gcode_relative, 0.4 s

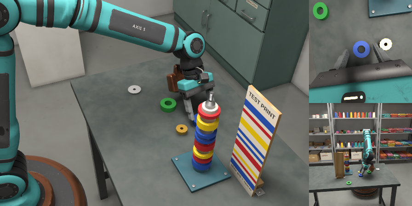R 683 -229 47, 0 -45 -89, -100 0 0, 73. Camera 119 -851 812, 39 64 -66, 85 -52 1

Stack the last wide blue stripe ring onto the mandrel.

G91 G1 X-0.6 Y0.6 Z-14.9
